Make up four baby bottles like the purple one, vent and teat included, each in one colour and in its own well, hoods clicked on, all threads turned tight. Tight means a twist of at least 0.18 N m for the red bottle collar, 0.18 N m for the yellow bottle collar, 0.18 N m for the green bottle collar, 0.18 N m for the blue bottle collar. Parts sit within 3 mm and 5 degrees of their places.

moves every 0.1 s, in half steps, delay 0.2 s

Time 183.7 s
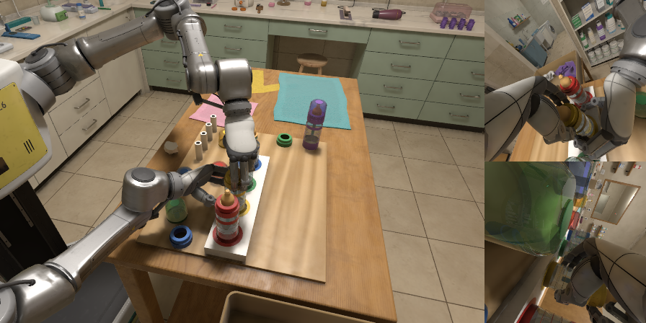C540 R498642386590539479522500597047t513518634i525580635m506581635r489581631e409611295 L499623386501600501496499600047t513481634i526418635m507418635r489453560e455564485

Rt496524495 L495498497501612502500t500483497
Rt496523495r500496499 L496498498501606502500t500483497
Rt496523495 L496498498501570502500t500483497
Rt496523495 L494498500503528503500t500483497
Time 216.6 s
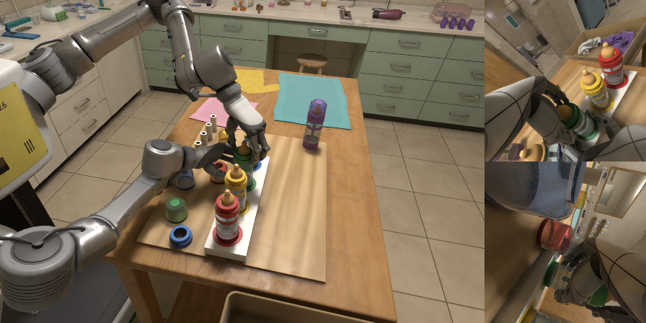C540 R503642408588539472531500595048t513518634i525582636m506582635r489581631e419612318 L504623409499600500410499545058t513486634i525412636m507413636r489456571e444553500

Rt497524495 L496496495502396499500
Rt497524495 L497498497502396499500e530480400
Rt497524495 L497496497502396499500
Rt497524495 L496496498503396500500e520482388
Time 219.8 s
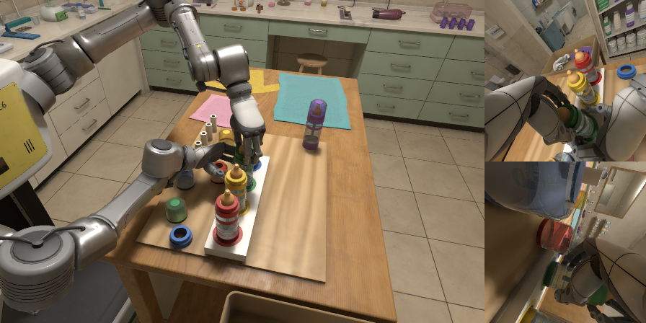C540 R503642409587539471531501595048t513518634i525582636m506582635r489582632e419612319 L505623408501600501469500595048t513483634i526420636m507419635r489455561e445559501

Rt495523495 L497498500498590501500t501482497
Rt495523495 L496498498498566501500t501482497
Rt495523495 L497498500501544502500t501482497
Rt495523495 L497498500503536500500t501482497
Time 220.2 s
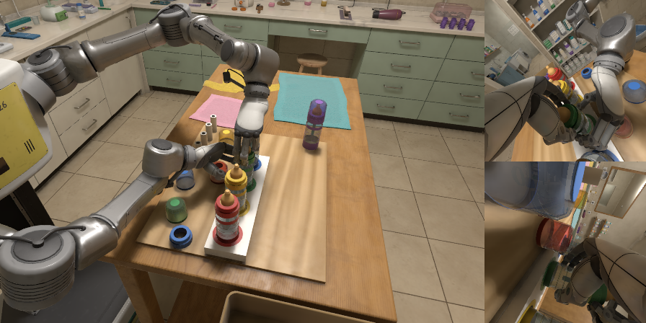C540 R503642408587539471531501595048t513518634i525582636m506582635r489582632e419612319 L504623408501600499529501596048t513483634i526420636m507419635r489454560e453569493

Rt495523495 L497498500503534500500t501482497
Rt495523495 L499498498501534502500t501482497e516510457
Rt495523495 L499498498501546502500t501482497
Rt495523495 L500498500502574499500t501482497
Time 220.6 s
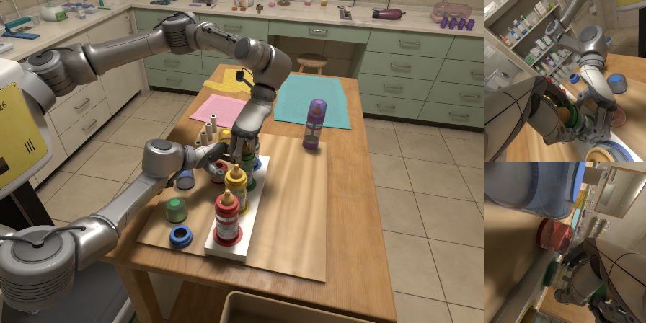C540 R503642408587539471531501595048t513518634i525582636m506582635r489582632e419612319 L504623408500600499553500585048t513483634i526420636m507419635r489454560e456572486

Rt495523495 L499498498502576499500t501482497e527514406
Rt495523495 L496498498501544502500t501483497m500511497
Rt495523495 Lt501483497
Rt495523495 Lt501482497
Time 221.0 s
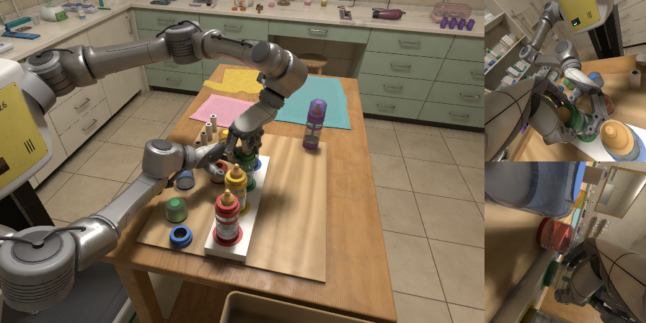C540 R503642408587539472531500595048t513518634i525582636m506582635r489581632e419612319 L504623408500600499584501555048t513483634i526420636m507419635r489454560e460574473

Rt495523495 Lt501482497
Rt495523495 Lt500490499i499506499m500506499
Rt495523495 L499498498502498499500t500499500i500501500m500501500
Rt495523495 Lt500501500i500499500m500499500
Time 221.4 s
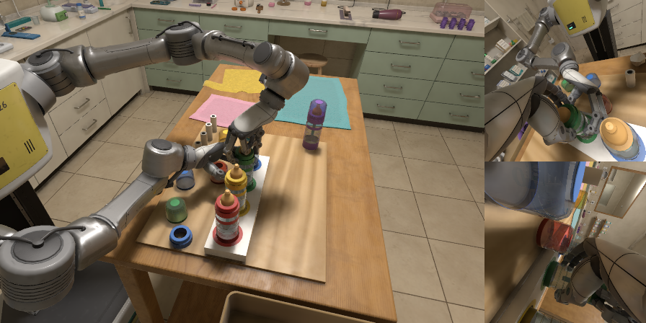C540 R503642408587539471531501595048t513518634i525582636m506582635r489581632e419612318 L504623408500600499584501554048t513483634i526420636m507419635r489454560e460574473

Rt495523495
Rt495523495 Lt500501500i500499500m500499500
Rt495523495 L497498500500498500500t500501500
Rt495523495 Lt499505500i500496500m500496500
Rt495523495 Lt500503500i499494500m500495500r500502505
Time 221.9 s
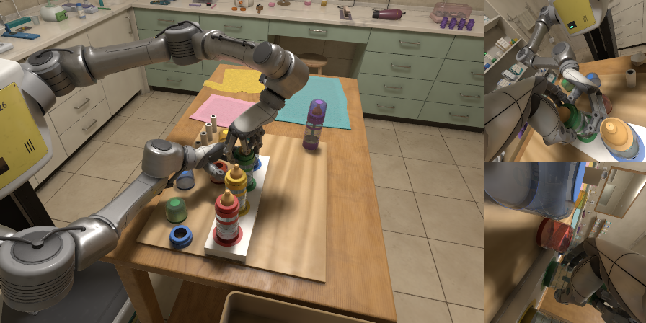C540 R503642408587539472531500595048t513518634i525582636m506582635r489581632e419612318 L505623408500600500583500555053t513485634i526417636m507416636r489454560e460574473

Rt495523495r501496499 L496498498502480499500t500501500i499494499m500495499r500503507
Rt495524495 L497498497502438499500i499498500m500498500r500503507
Rt495523495 L497496500500406500500t500498500m500501500r500501506e471480589
Rt495523495 L497496503497394500500r500500504
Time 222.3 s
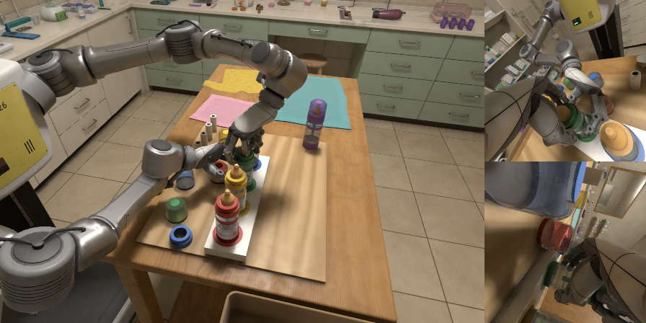C540 R503642408588539472531500595048t513518634i525582636m506582635r490581631e419612318 L505623408501600501570499571060t512487634i525411635m507411635r489457566e459573479

Rt495524495 L496496501497392500500
Rt495524495r500497500 L496498498499392498500r500500502e453458574
Rt495524495 L497496497499396498500e456444551
Rt495524495 L495496497497406497500e463438527
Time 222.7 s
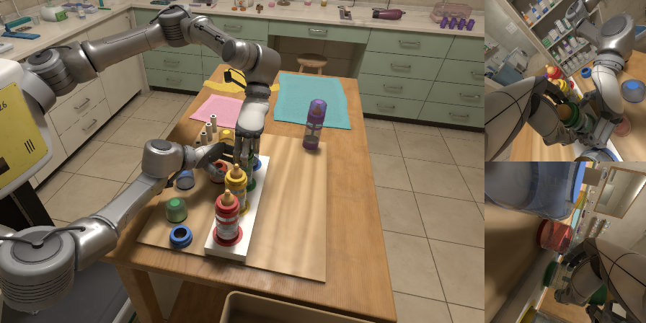C540 R503642408588539472531500595048t513518634i525582636m506582635r490581631e419612318 L505623409500600502490498599058t513486634i525412636m507412636r489457571e450565498

Rt495524495r500496499 L495496497497414497500
Rt495524495 L495496497497418497500
Rt495524495 L495498497497416497500e495480494
Rt495524495 L495498497499412498500
